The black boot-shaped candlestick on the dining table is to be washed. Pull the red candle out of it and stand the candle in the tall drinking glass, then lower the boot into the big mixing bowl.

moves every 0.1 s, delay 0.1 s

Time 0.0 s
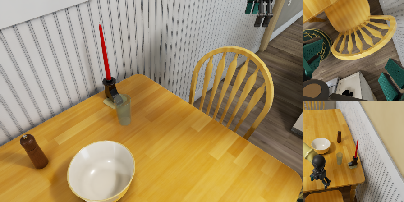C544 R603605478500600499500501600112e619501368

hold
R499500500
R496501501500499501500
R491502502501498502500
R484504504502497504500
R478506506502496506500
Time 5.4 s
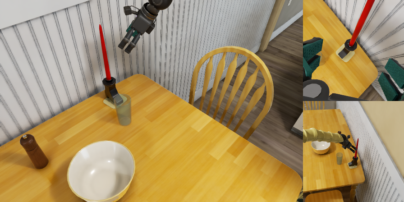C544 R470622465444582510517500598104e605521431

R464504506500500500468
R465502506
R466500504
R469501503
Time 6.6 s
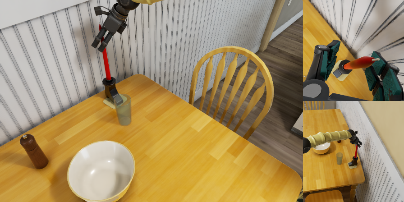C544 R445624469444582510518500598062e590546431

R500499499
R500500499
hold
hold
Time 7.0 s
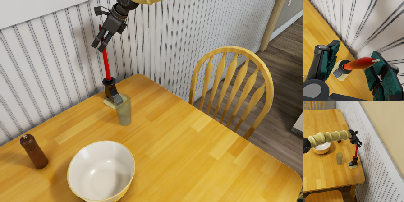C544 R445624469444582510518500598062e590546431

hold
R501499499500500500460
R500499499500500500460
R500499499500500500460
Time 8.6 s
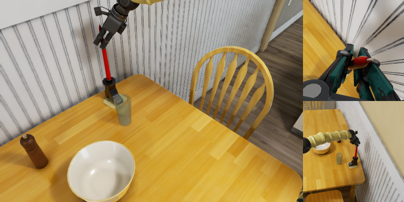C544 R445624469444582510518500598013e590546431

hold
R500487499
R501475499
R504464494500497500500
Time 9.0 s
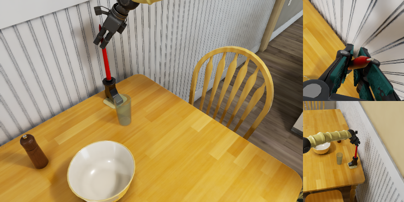C544 R445621469444582510518500598013e591544431

R507462487501493500500
R513469475500491500500
R519481463500491500500
R523490455500492500500
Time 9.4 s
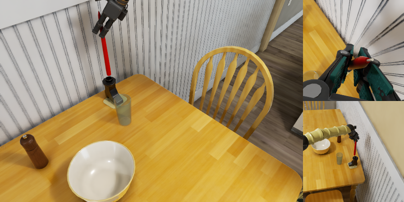C544 R449608461442582504508500600013e598530431

R524497453500492499500e518466487
R524501453500492499500
R523502455500492499500
R521502460499493499500
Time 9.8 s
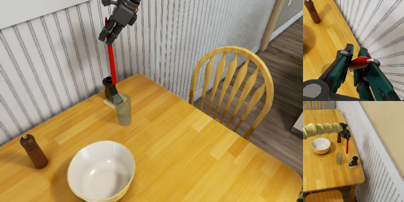C544 R459606441442582498496499600013e606516425

R517501467499494499500
R510500480
hold
hold
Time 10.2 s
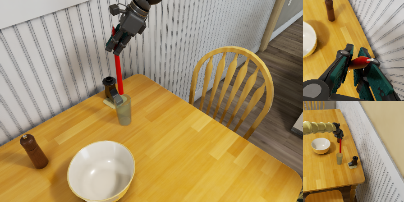C544 R465607429443582494489500599013e609512423

hold
hold
hold
R500515499
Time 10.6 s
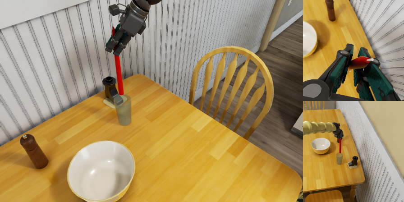C544 R465607429443582494489500599013e609512424

R500531499
R500541500
R500542500500499500500
R501542499
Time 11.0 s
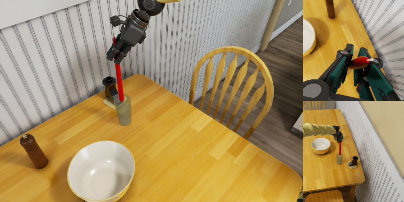C544 R465620429443582494489500599013e605518425

R501542499
R500540499
R501539499
R501530499
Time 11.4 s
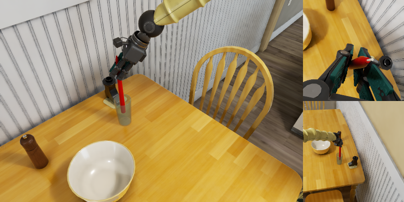C544 R465639429443582493488500599013e599527428

R501521500
R501514500
R501512500
hold
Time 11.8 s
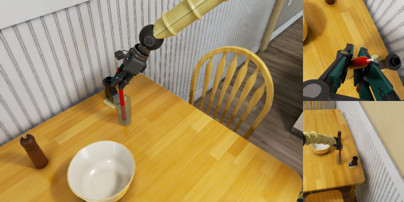C544 R465648429443582493488500599013e597531429

R500502499
hold
hold
R500501500500500500540
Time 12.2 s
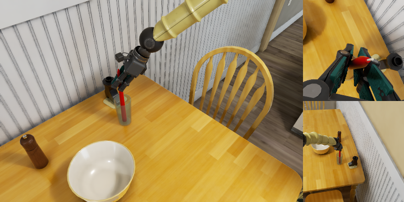C544 R465649429443582493488500599013e597532428

R500501500500500500540
R500500500500500500540
R500499500500500500532
hold
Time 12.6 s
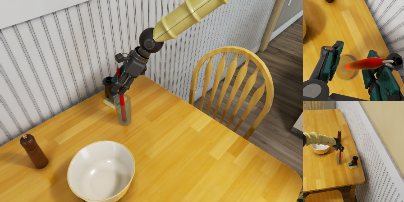C544 R465649429443582494488500599060e596532428

R501499499
hold
hold
hold
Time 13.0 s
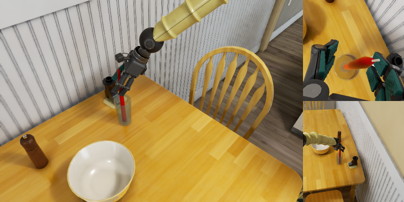C544 R465649429443582494488500599069e597532428

R519500502499504500518
R537500506499508499500
R542499510500512498500
R536501513500516497500
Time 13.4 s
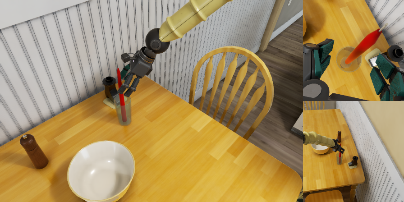C544 R475649431443582497496501600087e601523425

R524506518499519497500
R512509524499519497500
R498511531499519496500
R487512535499519496500
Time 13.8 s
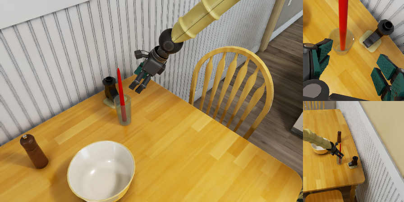C544 R484652440448585511523502597087e599522412

R475513536500518497500
R467515535500518497500
R462513528500519497500
R461510518500519498500
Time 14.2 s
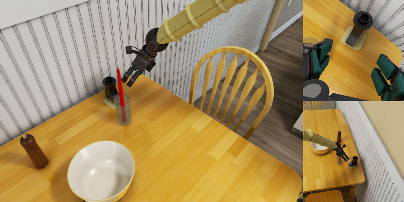C544 R473659456458588522549502587087e587541403

R461506505500518498500
R464504496501516498500
R477502495501509499500
hold
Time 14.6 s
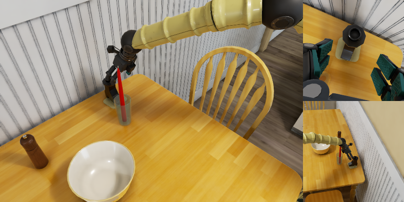C544 R457662458469590531570499572087e579564398

R500498500
hold
R500500498500500501500
hold
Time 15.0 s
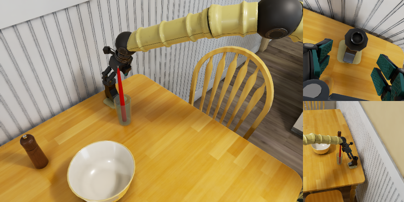C544 R457662458468589531570500572087e579563398

R497504503
R492513508
R488522512
R485526514
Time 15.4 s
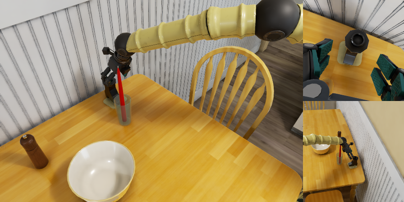C544 R455666461468589531570500571087e577572402

R485524515500501500500
R486523514
R487522513
R488520511
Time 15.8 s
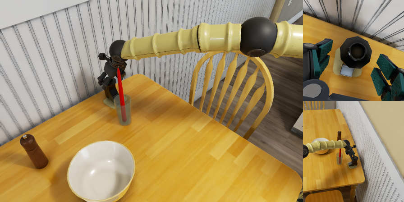C544 R449676467469590532571500571087e577594414

R491515507
R496507504
hold
hold
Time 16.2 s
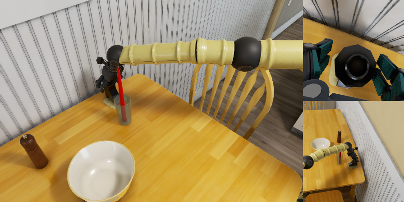C544 R446682470468589532571500571087e579608422

R500499499
hold
hold
hold
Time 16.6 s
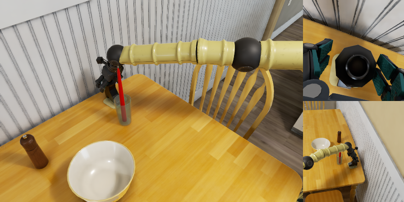C544 R446681470468589532571500571087e579608422

hold
hold
R500499499
hold
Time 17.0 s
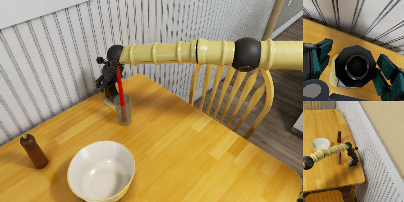C544 R446681470468589532571500571087e579608422

R500499499
R500499499
R500499499500500500460
R500500500500500500460
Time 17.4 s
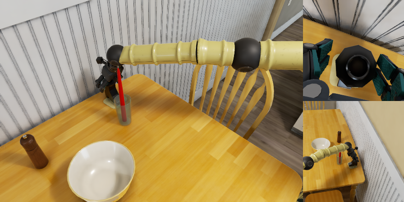C544 R445681470468589532571500571086e579609422

R500500500500500500460
R501500500500500500472e499494494
Re498491492
hold
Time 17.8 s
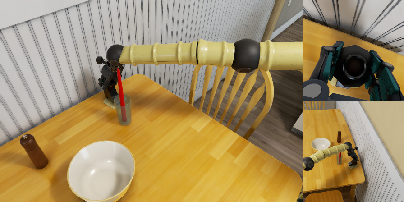C544 R445681470468589532570500571050e579608421

R500500499
hold
hold
R500483499501497500500
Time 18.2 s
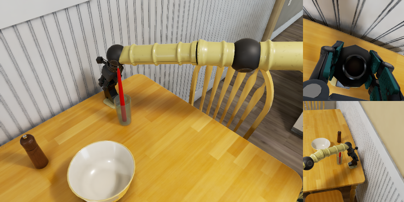C544 R445681470468589532571500571050e579609422

R499465497500494500500
R497448488500491500500e496441483
R496444481500488500500
R491445475500488500500
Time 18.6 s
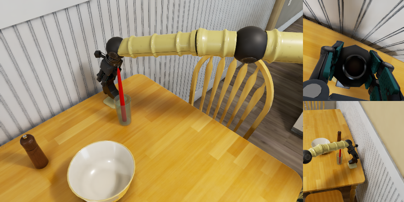C544 R444664466463589527560500580050e577586414

R488451472500489499500
R486456469500490500500
R487458466500490500500
R489460461500487500500
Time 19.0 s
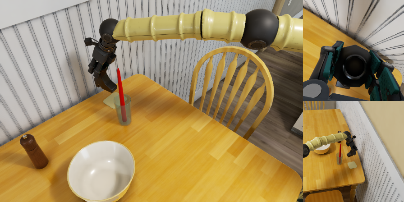C544 R439647455461589522549500587050e577578411

R491465455500485500500
R494473451500484500500
R497481448500485500500
R501489446499486500500
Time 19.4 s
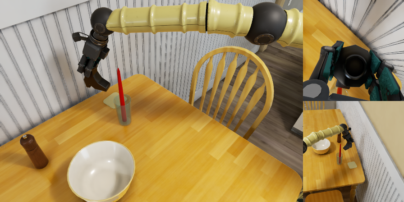C544 R435634435457589513528500596050e578569403

R505494446500487500500
R507498444500488500500
R509502444500489499500
R510506446500489499500
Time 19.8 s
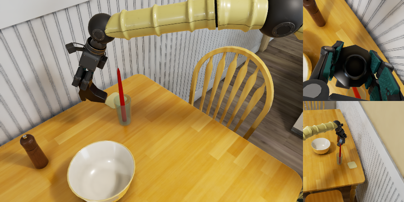C544 R436633411454589505509500600050e581558391

R510508448500490499500
R511510448499490500500
R512512447499490500500
R512513447500489499500e505495477
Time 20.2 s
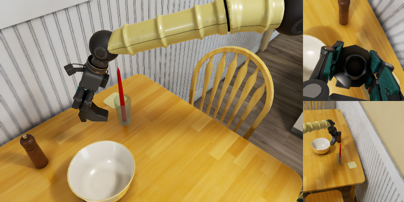C544 R441638388454589497494500600050e583552381

R512512448500489499500e503498478
R512513449500489500500
R512512450500488500500
R511511453500489499500
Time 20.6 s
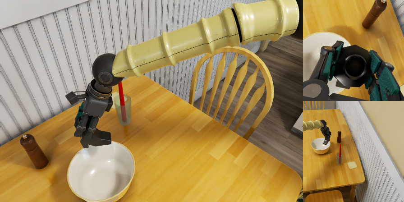C544 R446645362456589489475500597050e585551372

R510510460500491499500
R506506476
R503500492
hold
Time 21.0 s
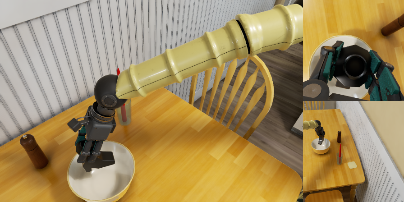C544 R449648351457589485467500594050e585552368

hold
hold
R500498500
R500506500
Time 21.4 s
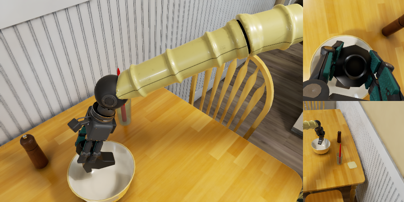C544 R449648351457589485467500594050e585552368

R501521501
R501535500
R500540500
R500540500500499500500
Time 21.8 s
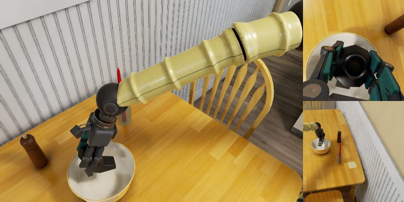C544 R448659351457589485467500594050e583559369

R501538500
R501533500
R501525500
R501515500
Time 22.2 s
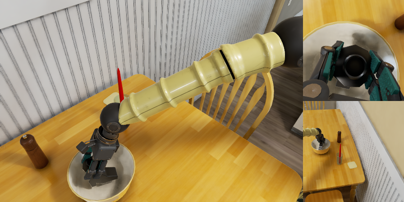C544 R448676351457589485466500594050e580570370

R501511500
R501507500
hold
R500501500
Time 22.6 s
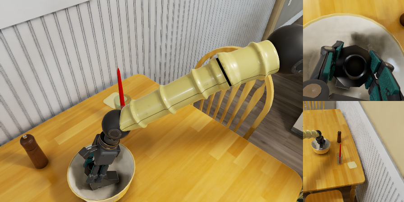C544 R449680351457589485466500594050e579572370

hold
hold
R500502499500500500536
hold
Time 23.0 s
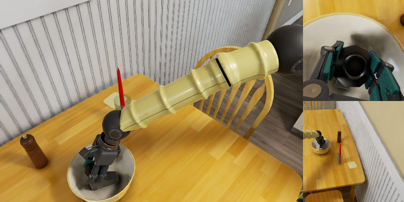C544 R449680351457589484466500594050e579572371

hold
hold
hold
hold
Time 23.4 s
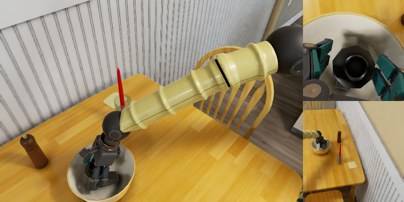C544 R449681351457589484466500594086e579572371

R504492501
R510479503e507472495
R515466506e510460496
R517459506e513454500
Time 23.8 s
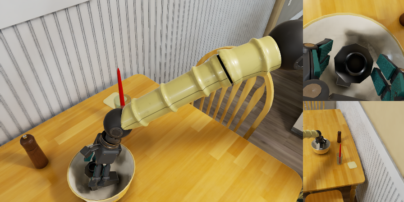C544 R452673352457589484466500594086e582562369

R518458507e514454502
R518459507e515456503
R518460507e516459503
R516464506e515466502
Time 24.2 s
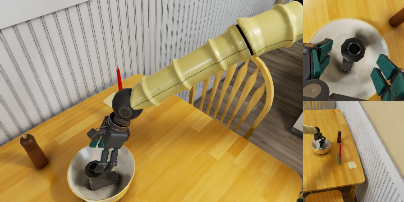C544 R459657355456589484467500594086e589542371

R511475504e511477501
R505489502e505490501
R501499500e501499500
Re500501500
